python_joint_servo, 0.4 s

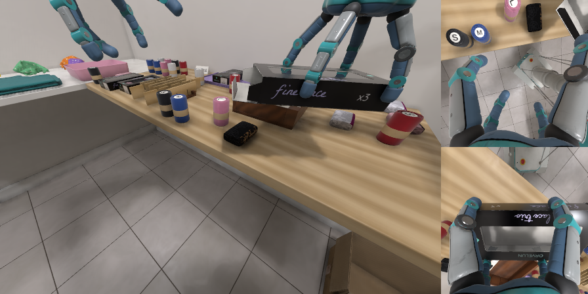R joints 101 55 -91 114 102 -72 32, 412 -153 154, 1 4 -100, 72 70 3, 126, tips 0 -72 122, 73 0 122, 0 72 122, -72 0 122. L joints 93 64 -77 112 -73 72 -26, 434 163 198, 2 -26 -97, -2 -97 26, 106, tips 0 98 106, 63 0 123, 0 -21 123, -63 0 123. Torso joints 411. Base. Camera 166 2 214, 78 3 -62, 4 -100 0
right.servo_j([1.767, 0.968, -1.592, 1.988, 1.788, -1.263, 0.553])
right.gripper.move(0.126)
right.move_thumb(0.000, -0.072, 0.122)
right.move_index(0.073, 0.000, 0.122)
right.move_middle(0.000, 0.072, 0.122)
right.move_ring(-0.072, 0.000, 0.122)
left.servo_j([1.615, 1.124, -1.347, 1.950, -1.268, 1.258, -0.446])
left.gripper.move(0.106)
left.move_thumb(0.000, 0.098, 0.106)
left.move_index(0.063, 0.000, 0.123)
left.move_middle(0.000, -0.021, 0.123)
left.move_ring(-0.063, 0.000, 0.123)
torso.move(0.411)
base.move(0.000, 0.000, 0.000)

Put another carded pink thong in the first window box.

right.servo_j([1.768, 0.967, -1.591, 1.987, 1.790, -1.264, 0.552])
right.gripper.move(0.116)
right.move_thumb(0.001, -0.057, 0.126)
right.move_index(0.048, -0.005, 0.128)
right.move_middle(0.003, 0.050, 0.127)
right.move_ring(-0.053, -0.005, 0.127)
left.servo_j([1.616, 1.125, -1.346, 1.952, -1.268, 1.257, -0.445])
left.move_index(0.062, 0.000, 0.123)
left.move_ring(-0.062, 0.000, 0.123)
base.move(0.009, 0.005, -0.110)
